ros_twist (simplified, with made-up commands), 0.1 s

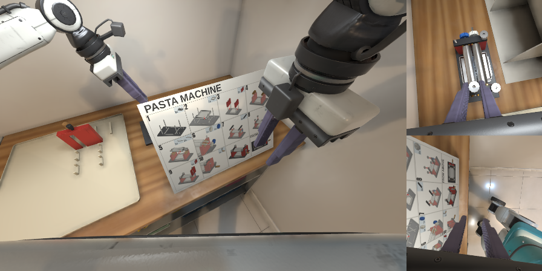R 301 -139 231, 0 0 -100, -95 -32 0, 37. L 560 209 166, 13 -32 -94, -93 -37 0, 25. Base. Camera 144 -1 491, 61 -1 -80, -2 -100 0

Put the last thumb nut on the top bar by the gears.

right_twist: {linear: {x: 0.000, y: 0.000, z: 0.000}, angular: {x: 0.00, y: 0.00, z: 0.00}}
right_gripper: {position: 0.037}
left_twist: {linear: {x: 0.174, y: -0.012, z: 0.032}, angular: {x: -0.03, y: -0.01, z: 0.66}}
left_gripper: {position: 0.000}
cmd_vel: {linear: {x: 0.000, y: 0.000}, angular: {z: 0.00}}
